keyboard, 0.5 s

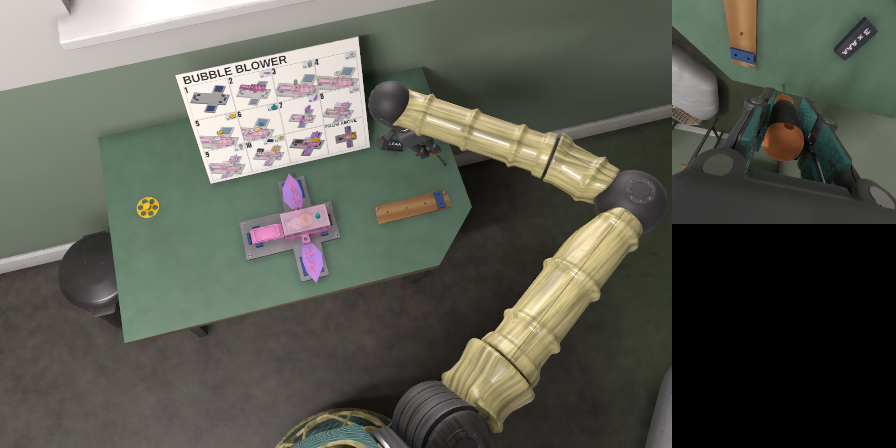R 209 1241 662, 45 89 9, -18 0 98, 30. Base. Camera 2141, 0 94 35, 100 0 0

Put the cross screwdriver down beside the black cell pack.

> a10 f18 s3 k1 j3 x2
